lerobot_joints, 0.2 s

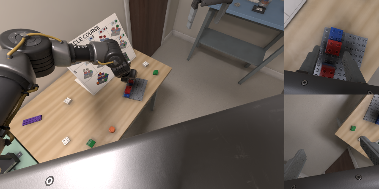R joints 132 43 -123 99 -84 28 139, 508 -379 392, 0 0 -100, 0 100 0, 110. L joints 84 -4 -113 80 -53 -20 -35, 555 -64 77, 33 -19 -93, -46 -89 2, 46. Torso joints 868. Camera 113 -19 685, 46 -13 -88, -27 -96 0
{"right_j1.pos": 131.9, "right_j2.pos": 43.5, "right_j3.pos": -122.7, "right_j4.pos": 99.4, "right_j5.pos": -83.8, "right_j6.pos": 28.4, "right_j7.pos": 138.9, "right_grip.pos": 100, "left_j1.pos": 83.6, "left_j2.pos": -4.2, "left_j3.pos": -113.3, "left_j4.pos": 79.9, "left_j5.pos": -53.0, "left_j6.pos": -20.4, "left_j7.pos": -35.1, "left_grip.pos": 42, "t1.pos": 868.1}

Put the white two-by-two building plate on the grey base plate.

{"right_j1.pos": 131.8, "right_j2.pos": 43.4, "right_j3.pos": -122.7, "right_j4.pos": 99.3, "right_j5.pos": -83.8, "right_j6.pos": 28.4, "right_j7.pos": 138.9, "right_grip.pos": 100, "left_j1.pos": 84.5, "left_j2.pos": 3.2, "left_j3.pos": -110.4, "left_j4.pos": 91.0, "left_j5.pos": -57.8, "left_j6.pos": -20.7, "left_j7.pos": -25.6, "left_grip.pos": 46, "t1.pos": 868.0}
